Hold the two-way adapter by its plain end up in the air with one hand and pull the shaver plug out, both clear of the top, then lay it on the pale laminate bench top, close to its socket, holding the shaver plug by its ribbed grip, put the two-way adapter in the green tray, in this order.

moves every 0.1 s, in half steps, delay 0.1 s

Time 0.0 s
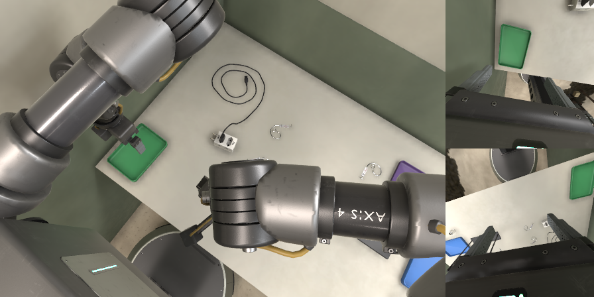C572 R511654268500600500422500562110e566561255 L445687319500600500578500438110e490574321

hold
B505500497
B518500490
B531500483
B536499480
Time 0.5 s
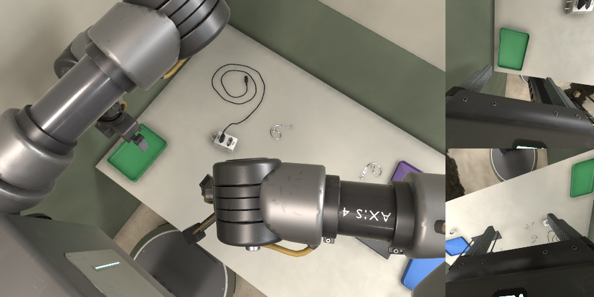C572 R513653269501600501423500564110e568561256 L448686322500600500577500437110e493574323

B530499482
B516500491
hold
hold
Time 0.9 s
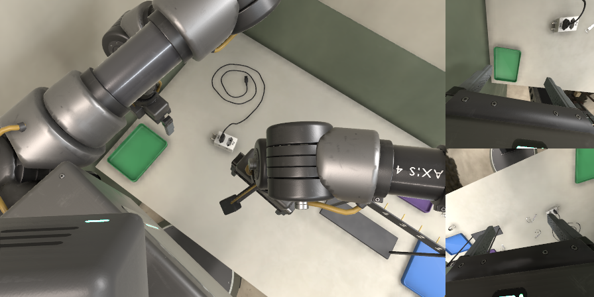C572 R527655278499600499426500567110e578561260 L463687333499600499575500433110e506575330

hold
hold
hold
hold
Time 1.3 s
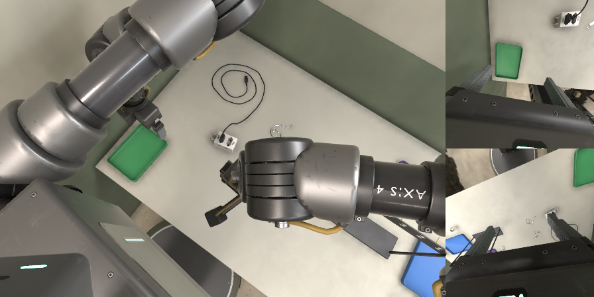C572 R521653274501600501425500566110e577561260 L458686329501600500575500434110e505574330

hold
hold
hold
hold
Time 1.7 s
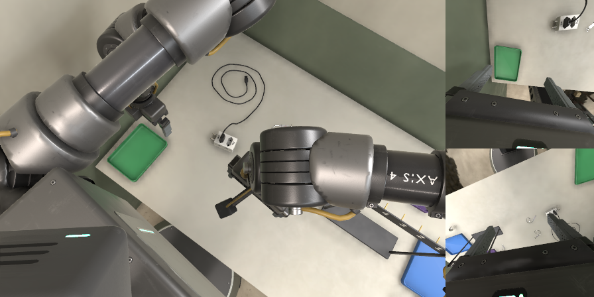C572 R524654277500600500425500567110e578561260 L461687331500600499575500434110e506575330

R500524516498512510467 L516492520502502496460
R506550542496524520500 L540490548504506492460
R508566558494532526500 L554484570504508488460
R504564556494532526500 L554482572506508486460
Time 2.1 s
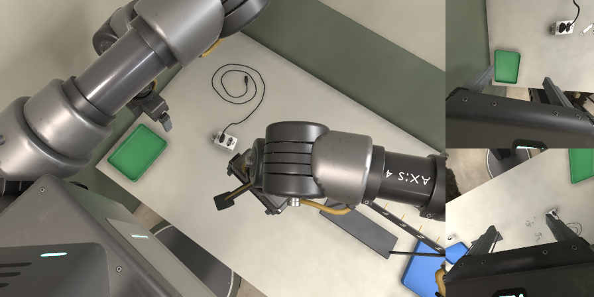C572 R523660280492600499432496574096e581567260 L464685336504600501573498432096e505573329

R500562552496532524500 L550476570506508484460e482466504
R496560550496532524500 L550474566508508484463e482468504
R498560550496530524500 L552474566506508484500e482470506
R502562554496532526500 L554476568506508486500e484476506
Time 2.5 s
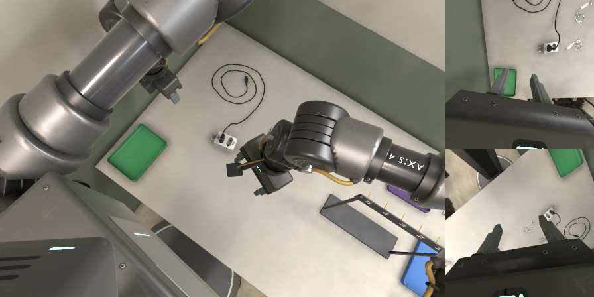C572 R523672291475597498451489586077e589583260 L475681350514599505569494428039e503566329

R504562554496532526500 L556474568506508486500
R504562556496532526500 L556470566508508486500
R502560552496532526500 L556466562508506484500
R500562552496532526500 L554462560506508484500
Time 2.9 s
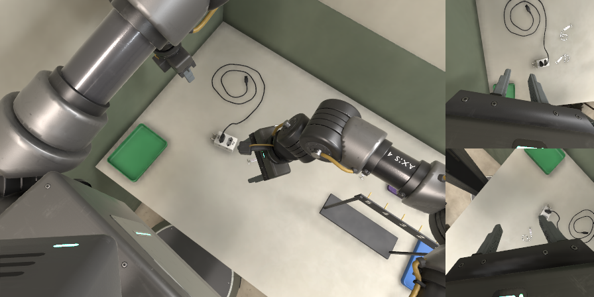C572 R524684301459591501472486595077e593599258 L486676363523597508564491424037e500562330

R502560552496532526500 L554458556506508484500
R502562554496532526500 L556452550506508486500
R502562552496532524500 L554442532508508486500
R502564550496532524500 L546432510508508486500
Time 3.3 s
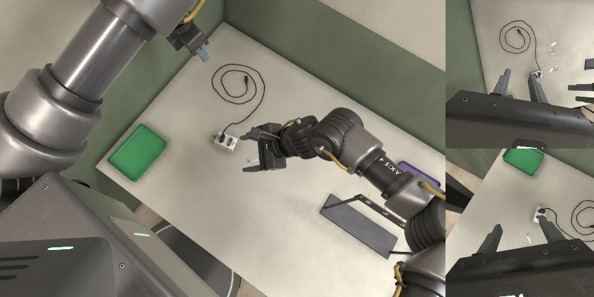C572 R524696312445583509495487599077e594614256 L496667373533594510559488420037e497558331

R502562548496532526500 L526432476506508484500
R502564548496532526500 L508436450506508484500e480442470
R500566546496532526500 L494446434506508484500e476444472
R500566544496532524500 L488456430506508486500e476450476
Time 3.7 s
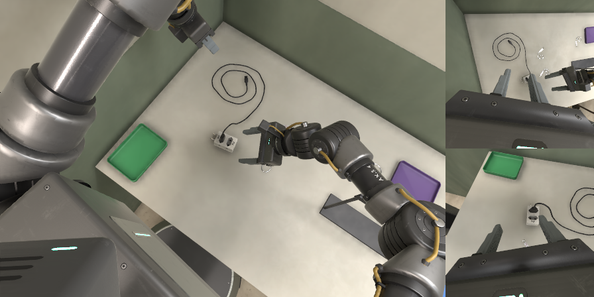C572 R525709321435573518518492598077e591629254 L501655368543590512554486417037e494549326

R502570536496532524500 L484466434504506486500
R502566530496530524500 L484472442504506488500
R500546518498520516500 L490484464
hold
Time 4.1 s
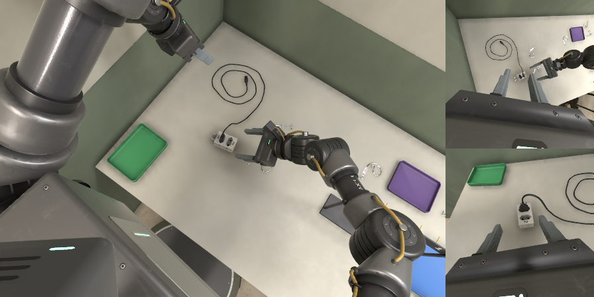C572 R526722327428563530538500593077e584643252 L498648356551585514549485414037e490540323

R498502502 L500500498
hold
hold
R486536514500502500500
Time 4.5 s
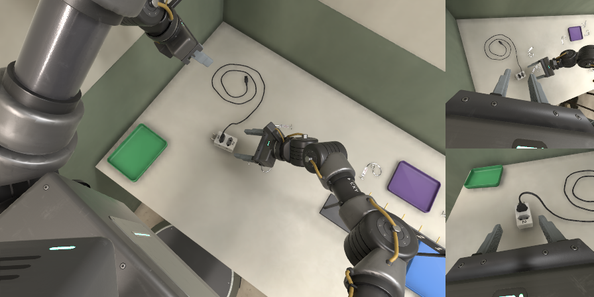C572 R525723328428562531540500592077e583646251 L498648355551585513548484414037e489539322

R472570526
R462584526
R468568522500502500500
R476552514 L498500500
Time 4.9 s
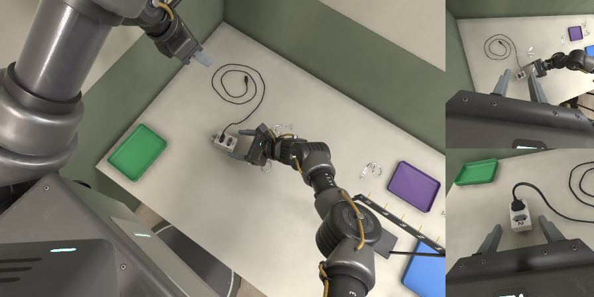C572 R521735332428562531540500592077e570651256 L498648355551585513548484414037e489539322

R482538508e430520514
R490520504
hold
hold
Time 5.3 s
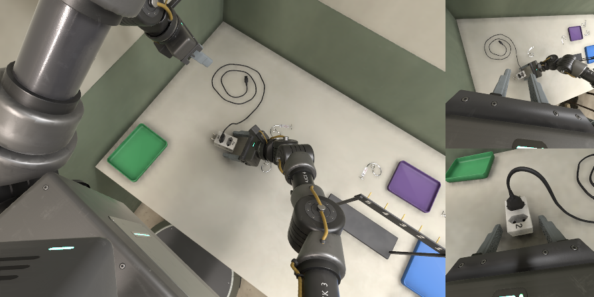C572 R517741333428562532541500591077e556655260 L498648355551585513548484414037e489539322

R500502500500500500460
R500500500500500500460
R500500500500500500460
R500498500500500500460
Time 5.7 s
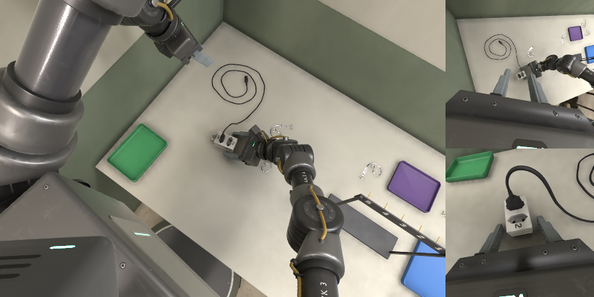C572 R517741333428562532541500591063e555655260 L498648355551585513548484414037e489539322

R500500498500500500460
R500500500500500500460
R500500500500500500490
R500500500500500500490
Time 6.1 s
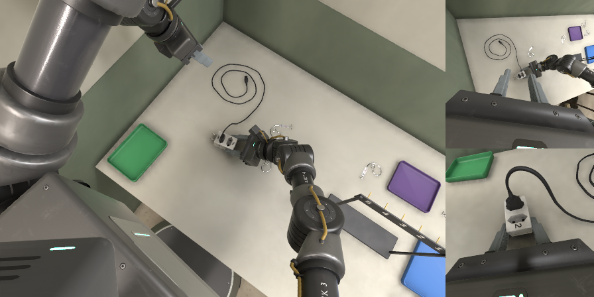C572 R518741333428562532541500591045e555655260 L498648355551585513548484414037e489539322

R500500500500500500490
hold
hold
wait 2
R498476500 L500522500502500500500
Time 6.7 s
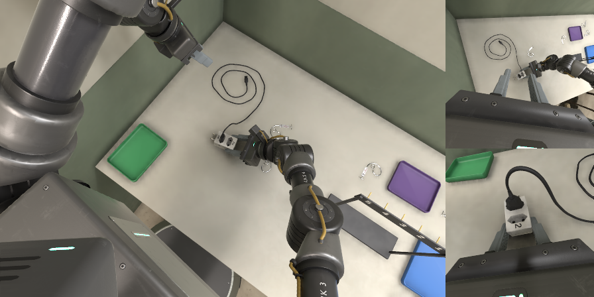C572 R518741333428562532541500591045e555655260 L498648355551585513548484414037e489539322

R496454504496504502500 L500544502e520544528
R496438510490514508500 L500560502502498498500e530566538
R494442512480522512500 L502562502
R490446514476528516500 L500562500504498498500
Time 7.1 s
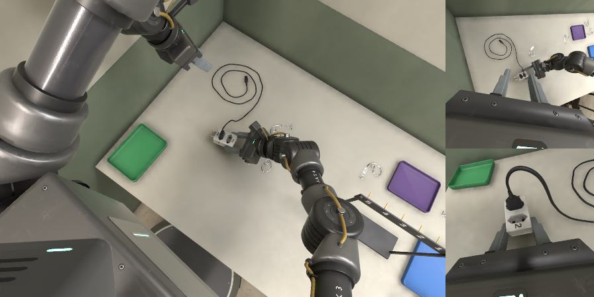C572 R517735334429562533544504590045e564652258 L498654355551585514548485414037e492546326

R486448518474530516500 L500558500
R482452520474530516500 L498558500504498498500
R482454524474530516500 L500558500
R480458526476530516500 L500560502502498500500
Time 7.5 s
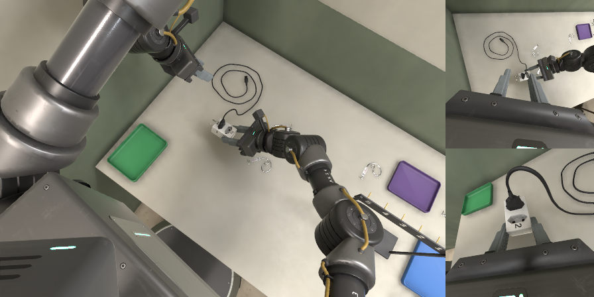C572 R515725337429561536560523577045e570650257 L498666356552584517549486414037e494558333

R478460528476530516500 L502560502502498500500
R476460530476530516500 L500560500504498498500
R476462532476530516500 L500558500504498498500
R474464532474530516500 L498558500
